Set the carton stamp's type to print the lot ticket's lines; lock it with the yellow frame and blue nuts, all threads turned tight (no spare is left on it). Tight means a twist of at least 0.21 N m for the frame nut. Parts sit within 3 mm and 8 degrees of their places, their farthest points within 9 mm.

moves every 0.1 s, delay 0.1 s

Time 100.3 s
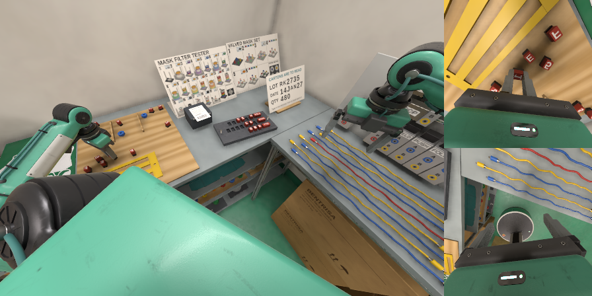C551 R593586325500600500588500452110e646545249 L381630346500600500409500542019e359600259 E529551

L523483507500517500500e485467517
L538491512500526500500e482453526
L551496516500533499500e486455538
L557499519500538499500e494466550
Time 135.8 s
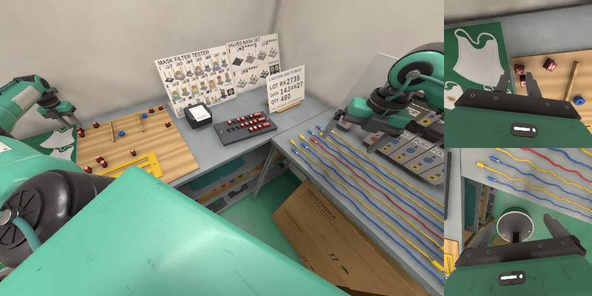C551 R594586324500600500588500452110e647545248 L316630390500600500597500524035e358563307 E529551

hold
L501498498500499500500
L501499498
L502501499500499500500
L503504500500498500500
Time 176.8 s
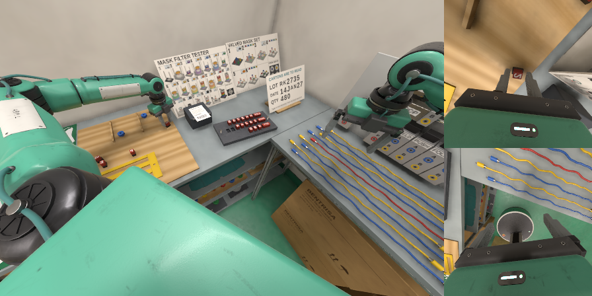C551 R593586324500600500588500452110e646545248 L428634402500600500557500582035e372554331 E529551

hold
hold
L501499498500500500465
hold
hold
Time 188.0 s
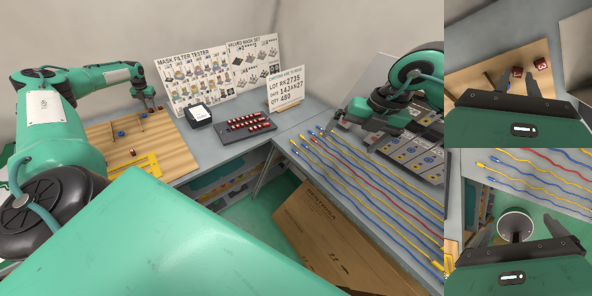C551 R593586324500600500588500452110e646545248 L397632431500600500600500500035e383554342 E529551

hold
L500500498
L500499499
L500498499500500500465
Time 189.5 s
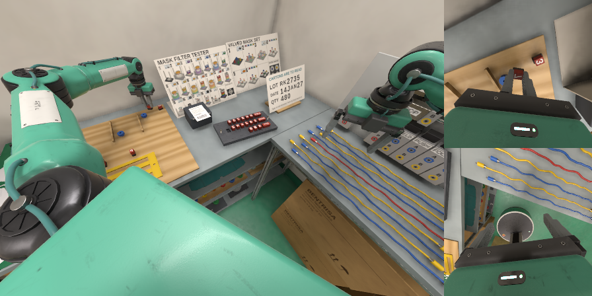C551 R593586324500600500588500452110e646545248 L398623429500600501600500498019e378552336 E529551

L533474451500513500500
L540485447499515500500
L545494449499517500500
L547498453499517500500
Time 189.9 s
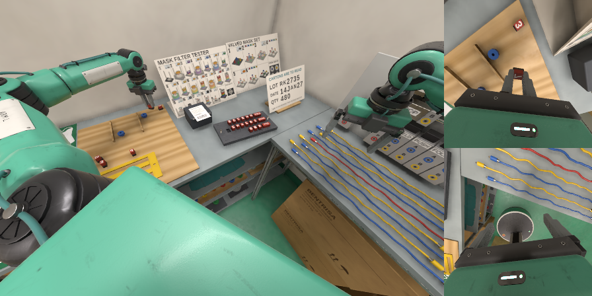C551 R593586324500600500588500452110e647545248 L410614412499600501598501481019e370554328 E529551

L548500458499517499500
L549500461499517499500e505496505
L552500466499517500500e511491512
L554500471499516500500e515489519
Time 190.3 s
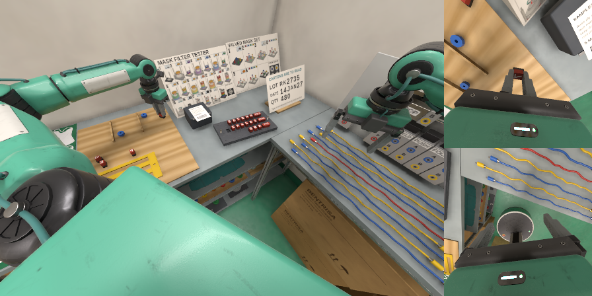C551 R593586324500600500588500452110e646545248 L430614394500600501590501457019e367555325 E529551

L555500477499516499500e520489524
L556499481499517499500e527486529
L557499486500517500500e533486533
L559499491500516500500e539485535
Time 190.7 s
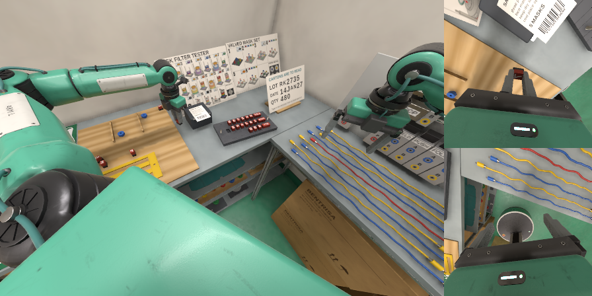C551 R593586324500600500588500452110e646545248 L453615384500600500577500437019e375550334 E529551

L561499496500516499500
L563499500500516499500
L564499505500517500500
L565501509500516500500
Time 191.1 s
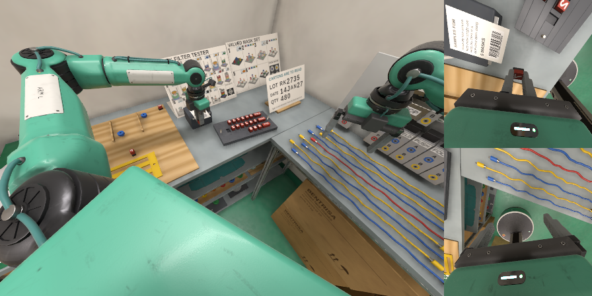C551 R593586324500600500588500452110e646545248 L479614383500600500560500420019e394544349 E529551

L561507512500515499500e560497527
L553515512501513499500e555501521
L534524509501508499500
L516529505501504499500
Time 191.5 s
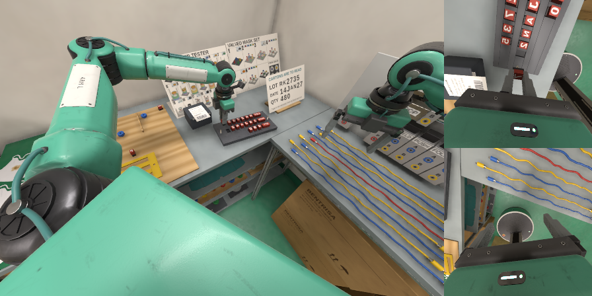C551 R593586324500600500588500452110e646545248 L505618387499600500540500408019e418542360 E529551

L504523502
L499514500
L499506499
hold
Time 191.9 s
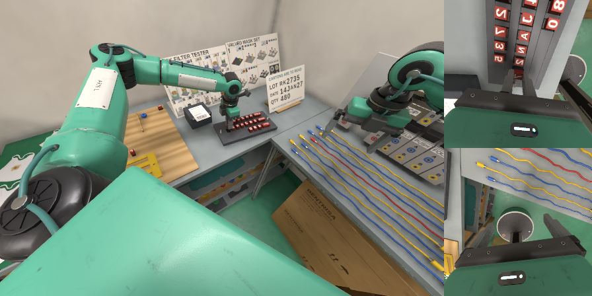C551 R593586324500600500588500452110e646545248 L510628389500600500537500407019e424547362 E529551

hold
hold
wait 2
L499499500
hold
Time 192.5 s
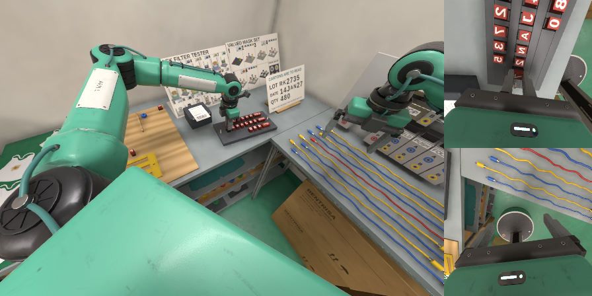C551 R593586324500600500588500452110e646545248 L509628389500600501537500407019e424547362 E529551

hold
L499499499
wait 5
L500500499
L500501498
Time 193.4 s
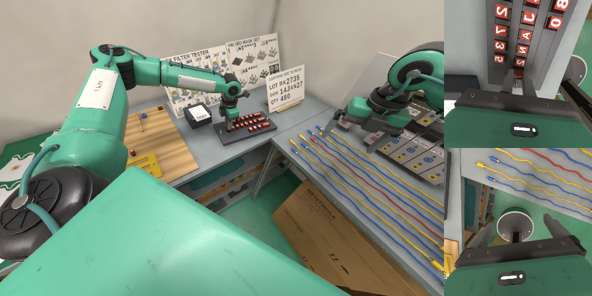C551 R593586324500600500588500452110e646545248 L509629389500600500537500407019e423547362 E529551

L499503498
L499504499
L500504499
L500504499
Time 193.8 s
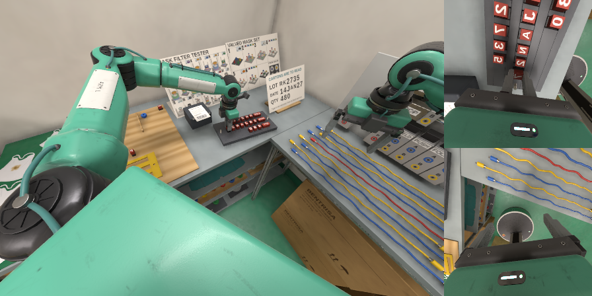C551 R593586324500600500588500452110e646545248 L509630389500600501537500407019e423548362 E529551

L500504499
L500504499
L500503498
hold
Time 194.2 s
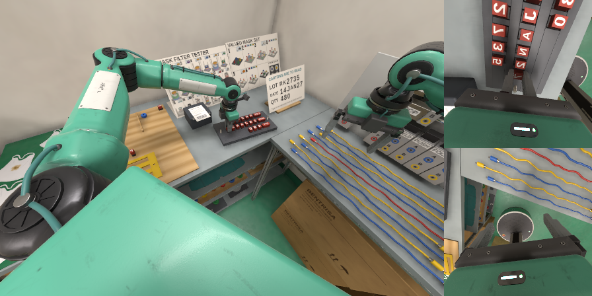C551 R593586324500600500588500452110e646545248 L509632389500600501537501407019e424549363 E529551

hold
hold
L500499499500500500513
hold
hold
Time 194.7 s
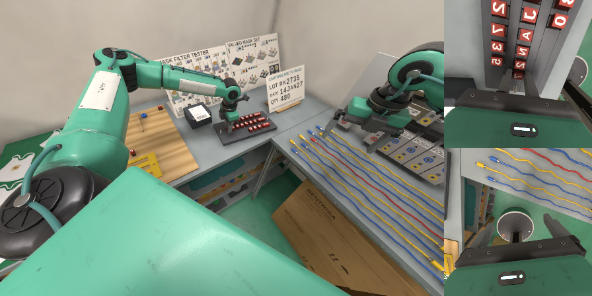C551 R593586324500600500588500452110e646545248 L509633389500600500537500407032e424549363 E529551

hold
L499497499
L499492499e502494500
L497484498
L492476494
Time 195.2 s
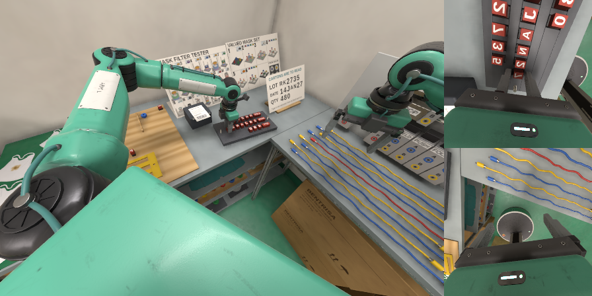C551 R593586324500600500588500452110e646545248 L509632389500600500537500407032e424548362 E529551

L479475488500499500540
L464483479500498500540
L452492473500498500540
L446497470499499500540e450502477
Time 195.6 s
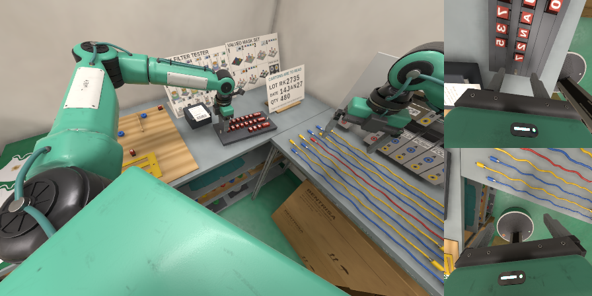C551 R593586324500600500588500452110e646545248 L500623384500600501538501408068e413545359 E529551

L445498469499499501532e447502472
L445499468500498501500
L445500468
L445499468499498500500
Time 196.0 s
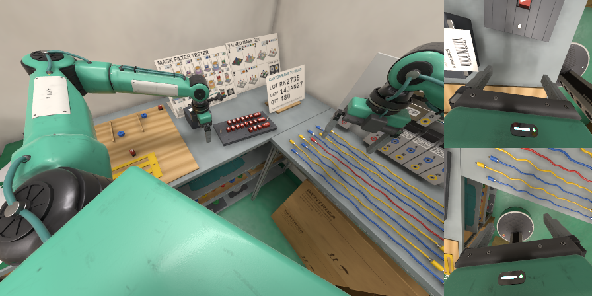C551 R593586324500600500588500452110e646545248 L474623370500600501541501409110e384549342 E529551

L444499468499498500500
L445499468500498500500
L445499469500498501500
L445499469
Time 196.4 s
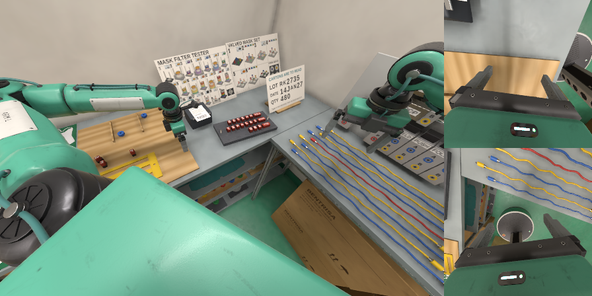C551 R593586324500600500588500452110e646545248 L454623359501600501543500410110e367555325 E529551

L445499468499499501500e468529429
L445499468500498500500e475529424
L446499468500498500500e482526422
L445499469499498501500e488520422
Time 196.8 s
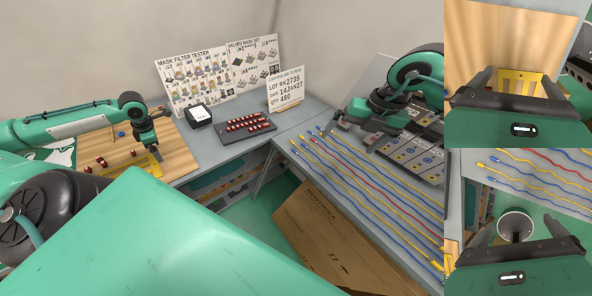C551 R593586325500600500588500452110e646545249 L430623346501600501545500411110e353567293 E529551

L446498469500498501500e497516424
L445499469500498501500e502511424
L447499470e505496430
L450499472500498500500e507484437
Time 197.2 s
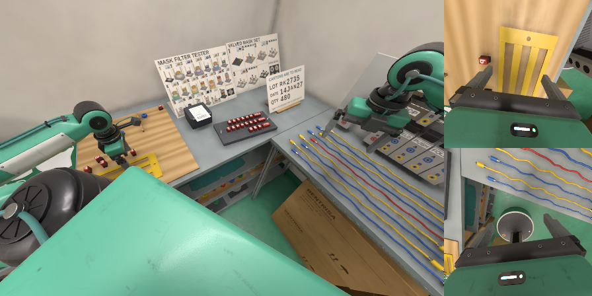C551 R593586325500600500588500452110e646545249 L407622333500600500548500412110e350575259 E529551

L461499477e508485454
L476500486e506495474
L488500494
hold
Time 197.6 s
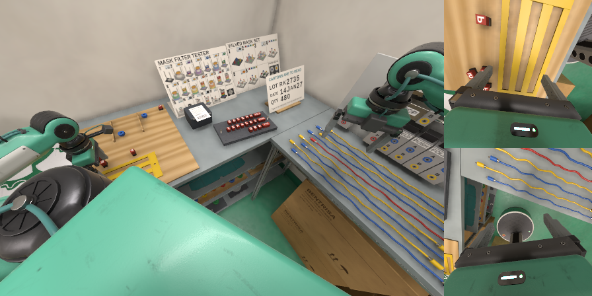C551 R593586325500600500587500452110e646545250 L390622324500600500549500413110e354570238 E529551

hold
L501499498
hold
hold
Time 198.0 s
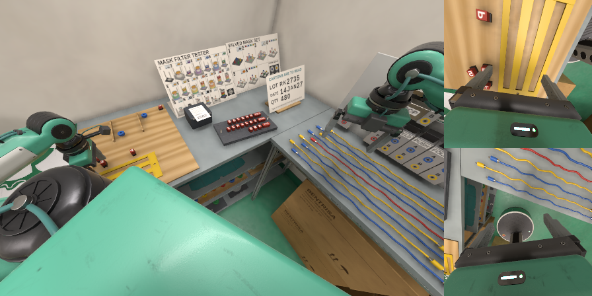C551 R593586325500600500588500452110e646545249 L389622323500600500549500413110e354570237 E529551

L500499499
hold
hold
hold
hold
hold
L501499499
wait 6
L502504499
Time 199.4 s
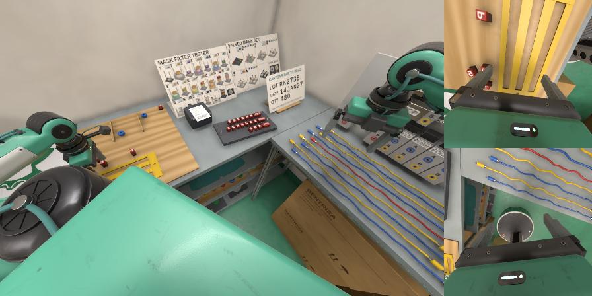C551 R593586325500600500588500452110e646545249 L389622323500600500549500413110e354570237 E529551

L504510500
L504517501e499502506
L503522501e500506506
L503523501
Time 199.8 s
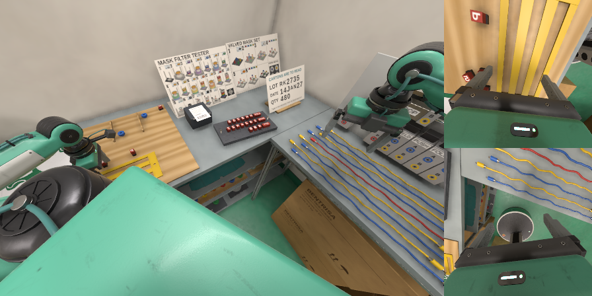C551 R593586325500600500588500452110e646545249 L390628324500600500549500413110e354570238 E529551

L502522500e497493506
L501517499500500501500e496488508
L500511498e497490506
L500506498e498493503
